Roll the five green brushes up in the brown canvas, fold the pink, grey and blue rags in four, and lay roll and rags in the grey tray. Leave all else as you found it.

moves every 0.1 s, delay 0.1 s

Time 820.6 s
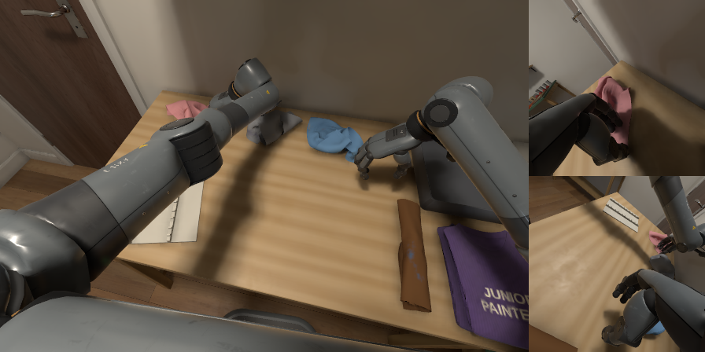C555 R573620335525597493407526527053t517512624i527581625m506581625r484581621e614591255 L469642406498600501597502477027t516476624i525432625m506432625r486432621e472574313 E508555

Lt501493499i500505500m500506500r501506500
Li500505500m500506500r501506500
Lt500495500i500505500m500506500r501506500
Lt500496500i500505500m500506500r501506500
Lt500496500i499505500m500506500r501506499
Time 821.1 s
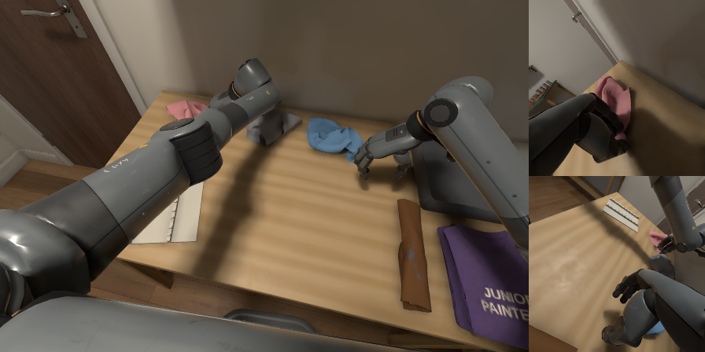C555 R573620335525597493407526527053t517512624i527581625m506581625r484581621e614591255 L469642406498600501597502477013t517469624i525439625m506441625r486441621e472574313 E508555

Lt500495500i499505500m500506500r501506499
Lt500494500i499506500m500506500r501506500
Lt500494500i499506500m500506500
Lt501494499i499506499m500506499r500505500
Lt501493499i499507498
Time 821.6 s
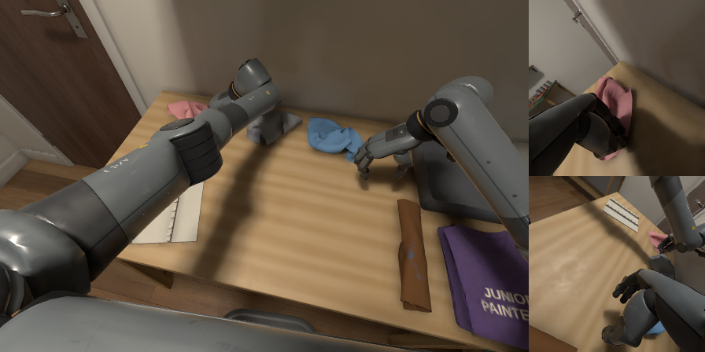C555 R573620335525597493407526527053t517512624i527581625m506581625r484581621e614591255 L469642406497600501597503477000t516463624i524447625m506450625r487450621e472574313 E508555

Lt501493499
Lt501495499i500504499
Lt501493498m500503499
Lt501488496i500505498m500505498
Lt502485494i499507497m500506497
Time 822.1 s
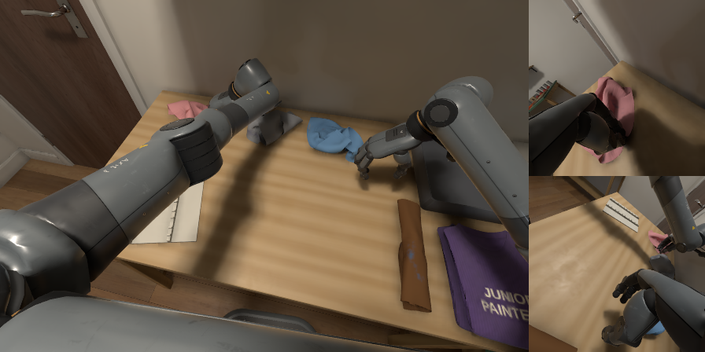C555 R573620335525597493407526527053t517512624i527581625m506581625r484581621e614591255 L469642406497600501597503477000t517461624i524451624m506452625r487453621e472574313 E508555

Lt502486495
hold
Lm500504498
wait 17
L501501499e492503501
L501499500e486504502
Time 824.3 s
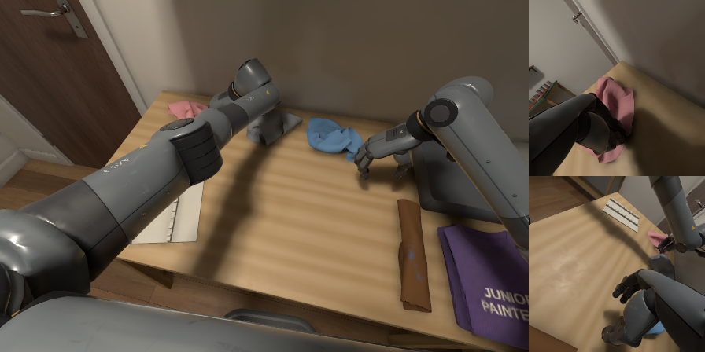C555 R573620335525597493407526527053t517512624i527581625m506581625r484581621e614591255 L469642405497600500597503477000t516458623i524450624m506453625r487453621e471575313 E508555

L500496500
L500493500
L499490500501501501500
L498488498501502501500
L497486498500502501500
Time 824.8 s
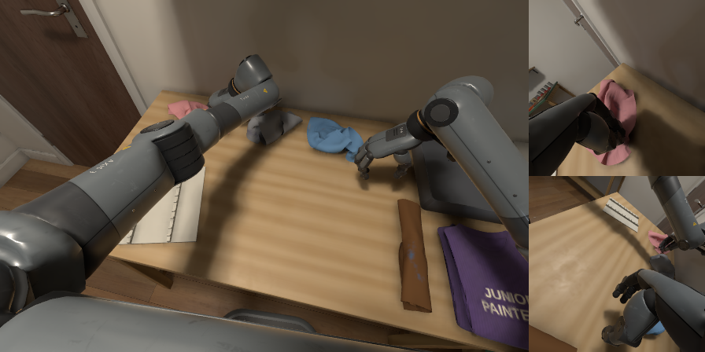C555 R573620335525597493407526527053t517512624i527581625m506581625r484581621e614591255 L469638405496600501597504476000t516458623i524450625m506453625r487453621e461578314 E508555

L496486498500502501500
L498485498500502501500
L497486498500502501500t501495499i500503499m500498499r500496500
L497486498500502501500
L498487498500502501500t501496499i500502499
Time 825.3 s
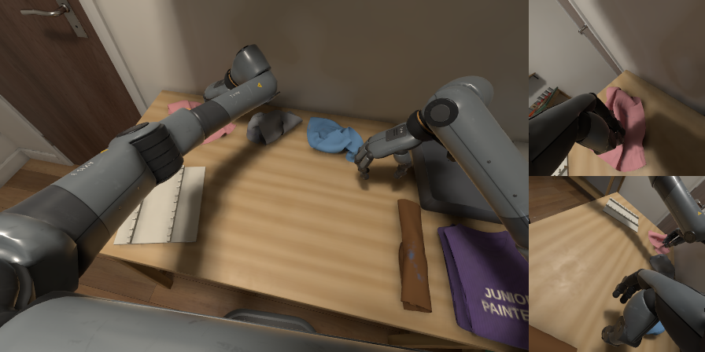C555 R573620335525597493407526527053t517512624i527581625m506581625r484581621e614591255 L467630404494600502596506472000t516458623i524449625m506450624r487450621e453579315 E508555

L499492499t501500499i500501499m500499500
L500498499500501500500i500501499
Lt501499499i500502499
hold
Li500501500r500499500
L500501501500501500500t500506501i501493501m500492501r499492501
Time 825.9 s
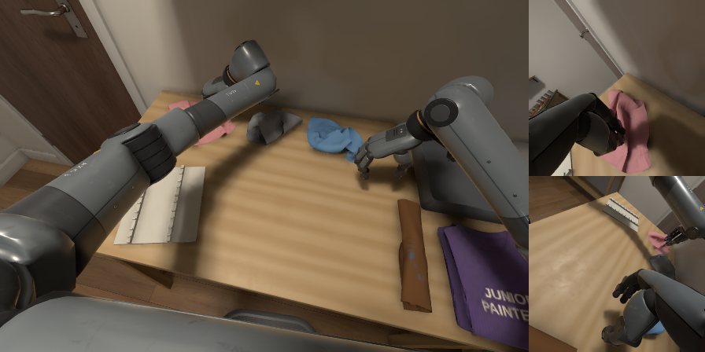C555 R573620335525597493407526527053t517512624i527581625m506581625r484581621e614591255 L467628403494600502595506471000t516459623i524448625m506450624r487449621e451579315 E508555

L500503502500502499500t500521502i502480502m500475503r498479502
L500504502500503499500t500529501i503469501m500469500r497470500e496499501
L500504501500503500500t500526500i502477500
L500504501500503500500t500515499i501485498m500488498
L500505501500503499500i501495498m500495499r500495499
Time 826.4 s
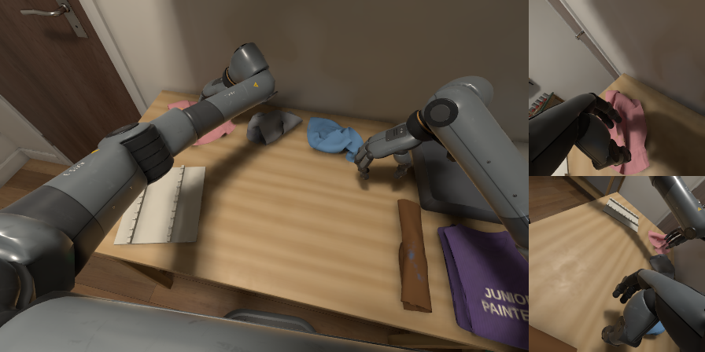C555 R573620335525597493407526527053t517512624i527581625m506581625r484581621e614591255 L467630404495600502594506466054t516489624i527419626m506418625r484418621e450579315 E508555

L500504502500502499500
L500504502500502499500
L500504501500503499500
L500504501499503499500
L500504502499503500500t501500500
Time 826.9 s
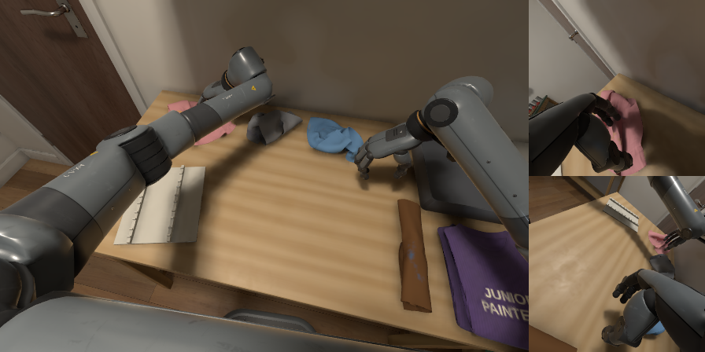C555 R573620335525597493407526527053t517512624i527581625m506581625r484581621e614591255 L467632405497600501592504461059t516491624i527416624m506416624r484416621e449580314 E508555

L500504502500503500500
L501504501500503499500
L500504501500503499500
L499504501500502499500
L500504502500502499500
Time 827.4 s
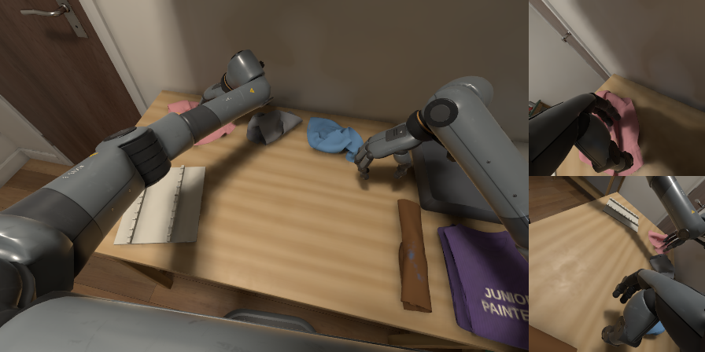C555 R573620335525597493407526527053t517512624i527581625m506581625r484581621e614591255 L467635406498600501590503456059t517491624i527416624m506416624r484416621e448581314 E508555

L500504502500503500500
L500504501500503500500
L500504501
L500504501
L500505500
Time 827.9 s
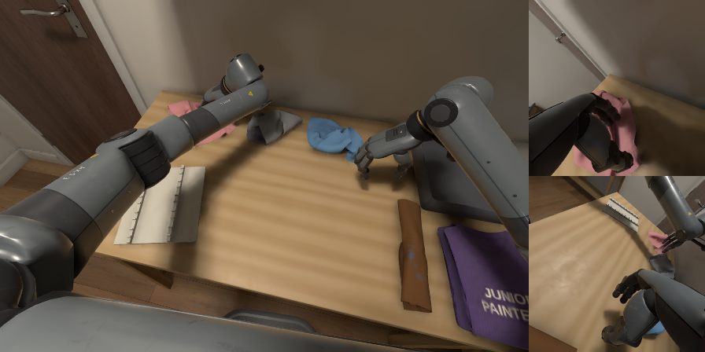C555 R573620335525597493407526527053t517512624i527581625m506581625r484581621e614591255 L467637407498600501588502453059t517491624i527416624m506416624r484416621e449581314 E508555

L501505499
L501505500
L500505500
L500505500
L500505500
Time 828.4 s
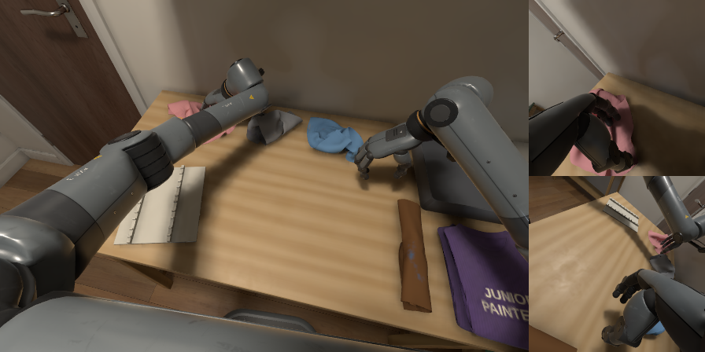C555 R573620335525597493407526527053t517512624i527581625m506581625r484581621e614591255 L467640407498600501588502453059t517491624i527416624m506416624r484416621e450582313 E508555

hold
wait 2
L499501500
L499502500
L500502499
hold
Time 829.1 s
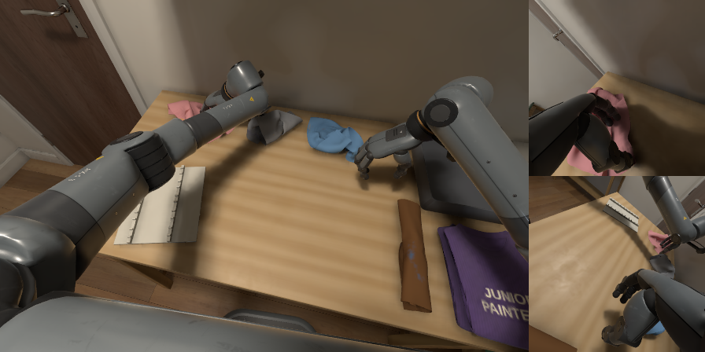C555 R573620335525597493407526527053t517512624i527581625m506581625r484581621e614591255 L467641407498600501588502453059t517491624i527416624m506416624r484416621e450582313 E508555

L500500500
hold
hold
L500501500
L500502500
hold
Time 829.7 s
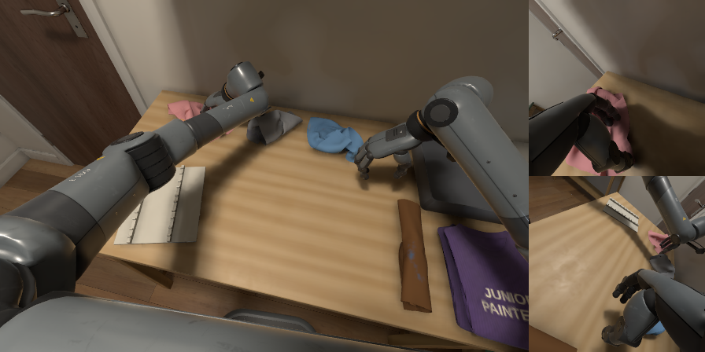C555 R573620335525597493407526527053t517512624i527581625m506581625r484581621e614591255 L467642407498600501588502453059t517491624i527416624m506416624r484416621e450582313 E508555

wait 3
L500501500
L500502500
hold
L500502499
hold
L500502500
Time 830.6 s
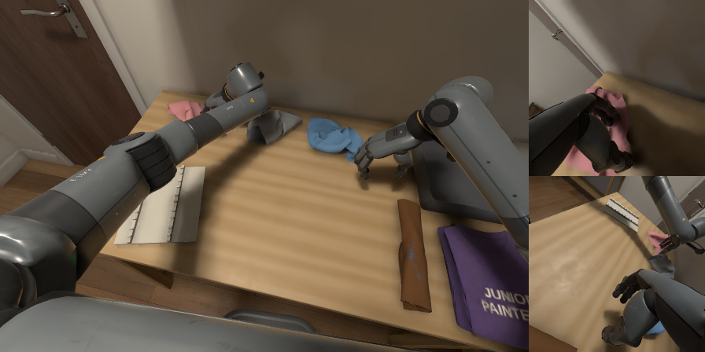C555 R573620335525597493407526527053t517512624i527581625m506581625r484581621e614591255 L467642407498600501588502453058t517491624i527416624m506416624r484416621e450582313 E508555

hold
Lt500499500
Lt500497500i500504500m500503500r500503500
Lt500495500i499506500m500505500r500505500
hold
